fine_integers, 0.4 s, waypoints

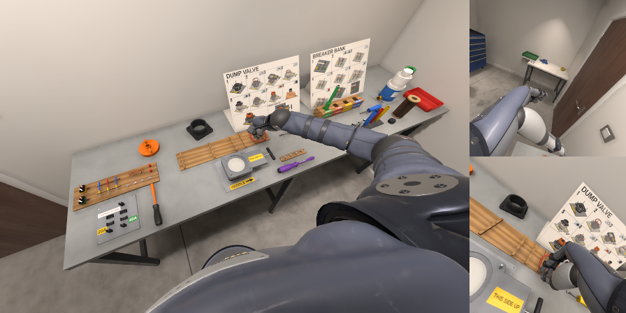R 551 -316 985, -2 0 -100, 100 1 -2, 0, tips 15 41 124, 24 51 125, 6 51 125, -10 40 66, -21 39 60. L 397 405 1462, 74 40 -54, 48 -88 0, 96, tips 15 12 123, 21 -106 124, 4 -106 125, -13 -107 122, -28 -104 102. Base. Head -22 57. Camera 114 -26 1615, 50 -21 -84, -38 -92 0
55097,-31604,98527,-22028,-22210,160,0,1509,4065,12440,2353,5149,12543,625,5095,12535,-979,3981,6597,-2148,3899,5980,39735,40465,146249,-24862,-6345,-13589,9600,1505,1199,12309,2109,-10568,12423,399,-10622,12529,-1252,-10690,12154,-2811,-10441,10220,0,0,0,-3898,10000

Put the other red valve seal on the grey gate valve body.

55504,-32277,98026,-22019,-22201,169,0,1570,4225,12294,2375,5322,12518,638,5209,12465,-979,4030,6441,-2096,3894,5855,39816,40394,146248,-24864,-6340,-13585,9600,1505,1199,12309,2109,-10568,12423,399,-10622,12529,-1252,-10690,12154,-2811,-10441,10220,1,-1,-4,-3877,9980
